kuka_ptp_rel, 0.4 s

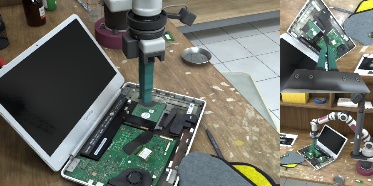R joints -80 42 80 -18 66 62, 88 476 128, 1 3 -100, 0 100 3, 5. Camera 266 941 528, -26 -74 -62, -94 33 0

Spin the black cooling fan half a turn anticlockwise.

PTP_REL {A1 2.97, A2 18.01, A3 -26.96, A4 -2.17, A5 8.04, A6 -5.83}
GRIP(0.1)
